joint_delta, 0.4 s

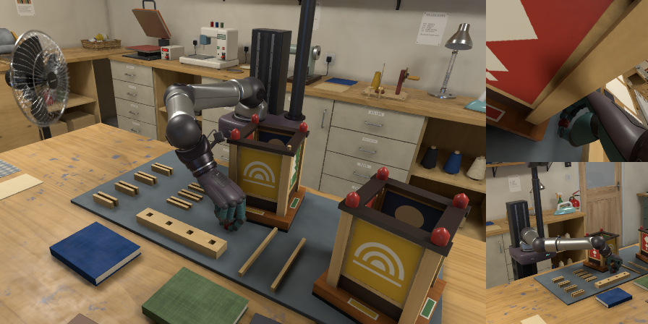R joints 11 85 91 53 -58 70 -53, 649 278 25, 0 0 -100, 0 100 0, 13, tips 15 31 125, 24 59 126, 7 59 126, -10 41 59, -21 40 54. Torso joints 615. Base. Camera 1188 608 493, -79 -44 -44, -50 86 5

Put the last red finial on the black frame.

R494482527497491526521487t501511497i499496498m500495498r499501499l500501499 T502 B500500500
